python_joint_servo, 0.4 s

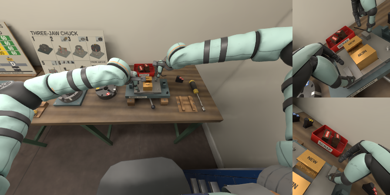R joints 109 60 -103 105 78 -53 108, 581 -113 123, 1 26 -97, 100 -7 0, 21, tips 13 17 105, 12 62 106, 5 37 54. L joints 81 42 -64 111 74 -92 115, 514 -3 112, -1 -26 -97, -100 6 0, 21, tips 12 -16 104, 12 -62 105, 6 -37 54. Torso joints 216. Base. Camera 157 -8 489, 59 -7 -80, -9 -100 2
right.servo_j([1.910, 1.039, -1.803, 1.830, 1.355, -0.925, 1.889])
right.gripper.move(0.021)
right.move_thumb(0.013, 0.017, 0.105)
right.move_index(0.012, 0.062, 0.106)
right.move_middle(0.005, 0.037, 0.054)
left.servo_j([1.412, 0.727, -1.113, 1.939, 1.299, -1.602, 2.010])
left.gripper.move(0.021)
left.move_thumb(0.012, -0.016, 0.104)
left.move_index(0.012, -0.062, 0.105)
left.move_middle(0.006, -0.037, 0.054)
torso.move(0.216)
base.move(0.000, 0.000, 0.000)

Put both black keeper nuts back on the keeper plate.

right.servo_j([1.921, 1.140, -1.798, 1.924, 1.378, -0.854, 1.612])
right.move_thumb(0.013, 0.015, 0.105)
right.move_index(0.012, 0.064, 0.106)
right.move_middle(0.005, 0.037, 0.062)
left.servo_j([1.453, 0.749, -1.086, 1.893, 1.369, -1.585, 1.874])
left.move_thumb(0.012, -0.015, 0.104)
left.move_index(0.012, -0.063, 0.105)
left.move_middle(0.006, -0.037, 0.062)
